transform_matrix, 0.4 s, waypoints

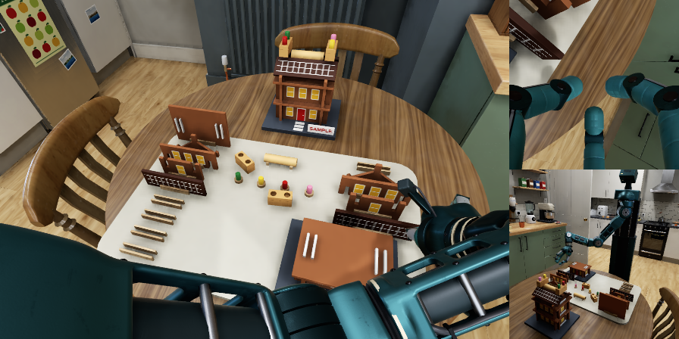R 423 -437 119, 61 -34 -71, -1 -91 42, 25, tips 0 -21 152, 18 10 152, -18 11 152. Base. Camera 100 -176 588, 66 15 -74, 17 -98 -5
matrix: 0.791 -0.011 0.612 0.423 0.251 -0.906 -0.341 -0.437 0.558 0.424 -0.713 0.119; gripper: 0.025; thumb: 0.000 -0.021 0.152; index: 0.018 0.010 0.152; middle: -0.018 0.011 0.152
base: 0.000 0.000 0.000

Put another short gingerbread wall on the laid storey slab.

matrix: 0.910 -0.346 0.230 0.484 -0.256 -0.902 -0.348 -0.400 0.328 0.258 -0.909 0.117; middle: -0.019 0.011 0.152
